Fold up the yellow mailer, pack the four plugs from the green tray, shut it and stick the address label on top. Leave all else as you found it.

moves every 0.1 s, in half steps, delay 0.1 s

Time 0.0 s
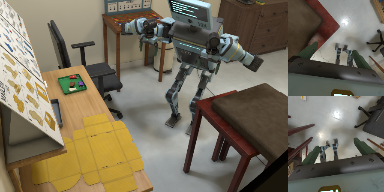C537 R517733683500600500415500553110e476712738 L611727620500600501415500553110e680706617

hold
R500496500 L500496500
R500488500e501490502 L500488500e501490502
R500478500e502478504 L501478502e499480503
R501470502e505468504 L501470502e503468505
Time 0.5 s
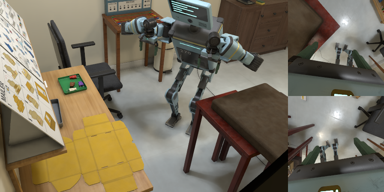C537 R517731683500600500415500553110e477711738 L611725620500600500415500553110e680705617

R501464502e505462504 L500462500e503460505
R500454500e505456504 L500454500e501456506
R500446500498500501500e505452502 L500448500498500501500e498454505
R500448500e505452502 L500448500e498452505
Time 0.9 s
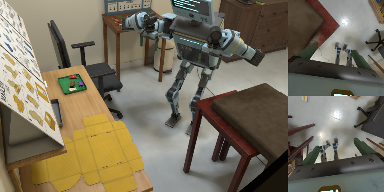C537 R517721683500600500415500553110e478703739 L611715620500600500415500553110e680697619

R500452500e505452502 L500450500e499452507
R500458500e505458502 L500458500e498460505
R500466500e504466503 L500466500e500466504
R500468500e503468501 L500468500e500466504
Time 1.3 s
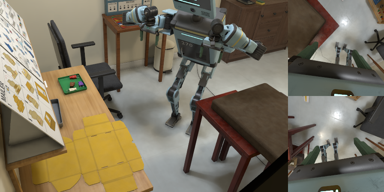C537 R517711683500600499415500553110e479693739 L611705620500600500415500553110e679687620

R500464500e504464503 L500464500e500464504
R500462500e504462503 L500462500e500464504
R500462500e504462503 L500462500e500462504
R500458500e504458503 L500458500e501458506
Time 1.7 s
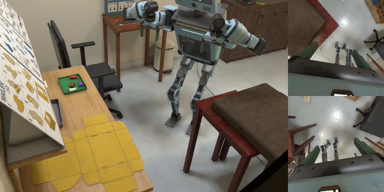C537 R517703683500600499415500553110e480685740 L611697620500600500415500553110e679679621

R500460500e506460504 L500460500e498458505
R500462500e505460504 L501462502e502460504
R500456500e506456504 L500456500e501458506
R500456500498500501500e506458504 L500458500e501460506
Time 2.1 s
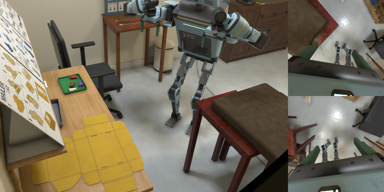C537 R517694683500600499415500553110e481676741 L611688621500600500415500553110e679670622

R501460502e506460504 L501460502e501460506
R501460502e507458505 L500458500498500501500e502458508
R500462500e507460505 L500462500e502460508
R500468500e507466505 L500468500e500466509
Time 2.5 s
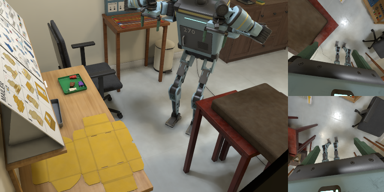C537 R517685683499600499415500553110e482667742 L611679621499600499415500553110e680661624

R500464500e509464504 L500462500e498464510
R500464500e512462505 L500464500e499464512
R500468500e513464507 L500468500e500464513
R499470498500500500500e514460511 L499470498e502460517
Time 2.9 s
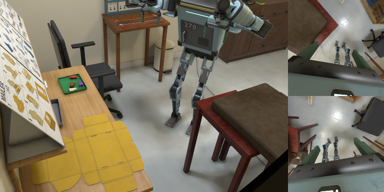C537 R517677683499600499415500553110e484659743 L611671621500600499415500553110e680653626

R499480498502500499500e514468511 L499482498502500499500e501468515
Re509484504 Le498484510
R499504498502500499500 L499502498502500499500
L499504498
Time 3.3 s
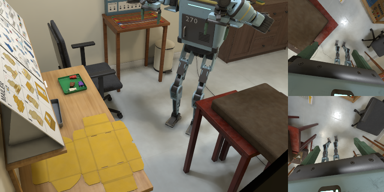C537 R517674683500600500415500553110e487652745 L611668620500600500415500553110e680646629

hold
hold
hold
hold
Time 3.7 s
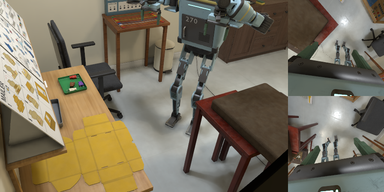C537 R517674683500600500415500553110e487653745 L611668620500600501415500553110e680647629

B504500498
B510501495
B517501491
B524501487
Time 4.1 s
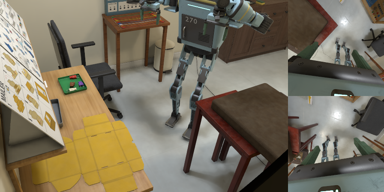C537 R515674682500600500416500554110e486653744 L609668618500600500415500553110e678647627

B531502484
B538502480
B544502477
B548502474
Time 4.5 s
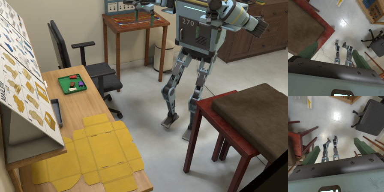C537 R504674675500600500419500558110e479653739 L594668606500600500418500558110e666647613

B553502472
B558503469
B562503467
B565502466
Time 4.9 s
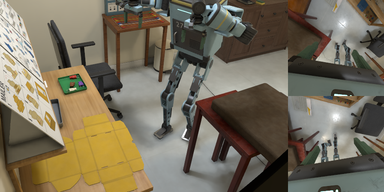C537 R486674665500600500424500565110e467653731 L569668588500600500424500565110e642647589

B567502465
B569502463
B571503462
B571503462
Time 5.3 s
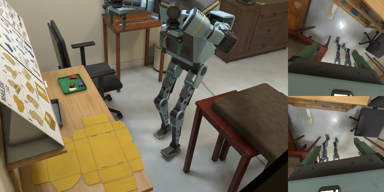C537 R461674654500600500432500573110e451653723 L536668569500600500432500573110e609647563

R499500498 B571503462
B570502463
B569502464
B566502465
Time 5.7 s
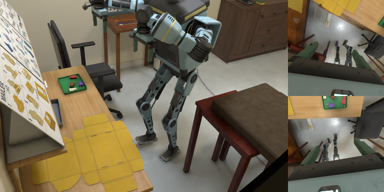C537 R435674646500600500441500581110e433653716 L499668553500600500441500580110e571647538

B562502467
B559503469
B554503471
B550502473
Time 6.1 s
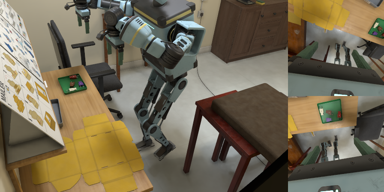C537 R411674642500600500449500586110e416653711 L466668543500600500449500586110e535647521

B544502476
B539502480
B532502483
B526501486
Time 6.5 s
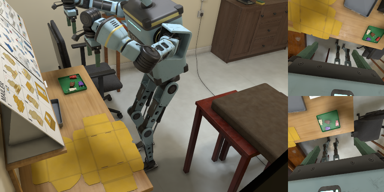C537 R395674640500600500455500589110e403653709 L443668538501600500455500589110e508647510

B519501490
B512501494
hold
hold
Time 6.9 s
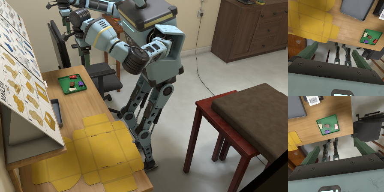C537 R388674640500600500458500591110e398653708 L433668536501600500457500590110e496647506

hold
hold
hold
hold
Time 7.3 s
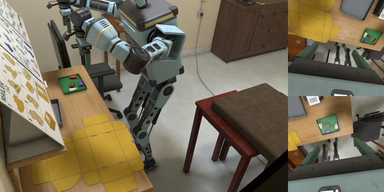C537 R389674640500600500458500591110e398653708 L434668537500600500457500590110e496647506

hold
hold
hold
B500502500
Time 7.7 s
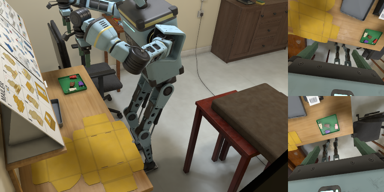C537 R389674640500600500458500591110e398653708 L434668536500600500457500590110e496647506

B500507500
B501512500
B501517500
B501522500
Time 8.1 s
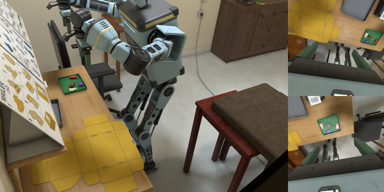C537 R390674637500600500458500591110e399653706 L435668533500600500457500590110e497647504

B502527500
B502530499
B502532499
B502534500
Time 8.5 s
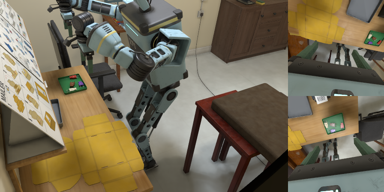C537 R395674626500600500458500591110e403653696 L439668522500600500458500591110e501647493

B502535500
B502536500
B502536500
B502535500
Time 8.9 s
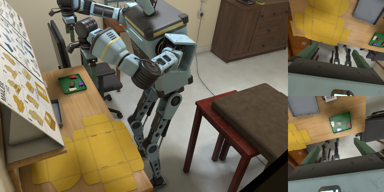C537 R400674611500600500458500591110e409653681 L445668507500600500458500591110e507647479

B502533499
B502530499
B502526500
B502523500
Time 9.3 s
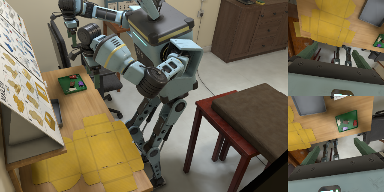C537 R406674598500600500458500591110e414653668 L450668494500600500458500591110e512647465

B501519500
B501514500
B500509500
hold
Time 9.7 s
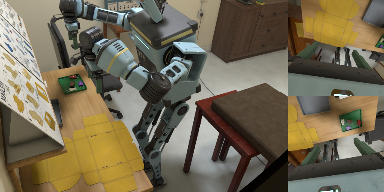C537 R408674591500600500458500591110e417653660 L453668487500600500458500591110e515647457

hold
hold
hold
hold
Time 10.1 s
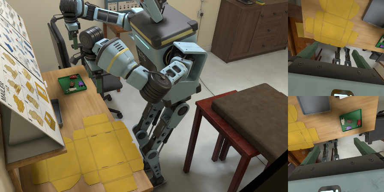C537 R408674591500600500458500591110e418653659 L453668487500600500458500591110e515647456

hold
hold
hold
B500502500
B499508500
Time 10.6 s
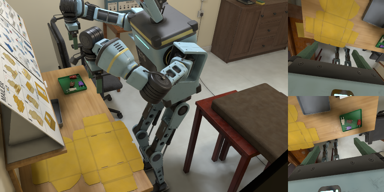C537 R409674591500600500458500591110e418653659 L453668487500600500458500591110e515647456

B499516501
B498523501
B498527501
B498526501
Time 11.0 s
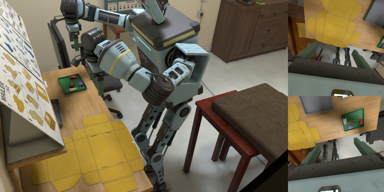C537 R411674586500600500458500591110e421653653 L456668482500600500458500591110e519647451

B498521501
B498514500
hold
hold
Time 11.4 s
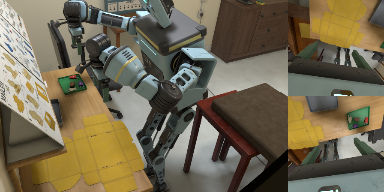C537 R417674576500600500458500591110e425653645 L462668472500600500457500590110e524647443

hold
hold
hold
hold
